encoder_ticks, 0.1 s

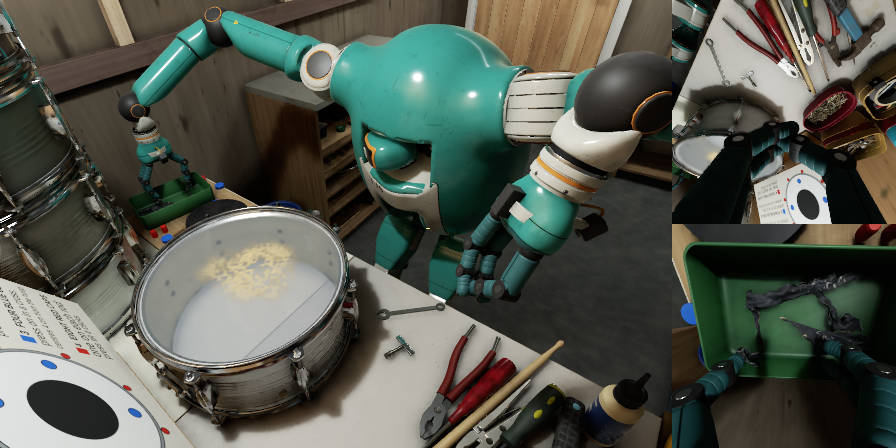R joints 65 110 -73 86 112 -63 -5, 378 -618 810, -3 0 -100, 100 -8 -3, 86, tips 0 -53 145, 12 51 147, -12 51 147. L joints 132 114 -89 131 -69 72 88, 410 290 1028, 31 -26 -91, 74 67 6, 0, tips 0 -1 139, 12 7 141, -12 1 145. Torso joints 404. Base. Camera 718 377 1378, -55 -54 -64, -65 75 -7
2789,3299,1220,3029,3327,1333,1996,86,0,-53,145,12,51,147,-12,51,147,3553,3340,1039,3540,1264,2864,3044,0,0,-1,139,12,7,141,-12,1,145,404,0,0,2048

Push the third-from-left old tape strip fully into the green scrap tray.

2796,3275,1227,3001,3318,1298,1979,87,0,-53,145,12,51,147,-12,51,147,3553,3339,1038,3540,1264,2864,3044,0,0,7,142,12,-6,147,-12,-7,148,404,0,0,2048
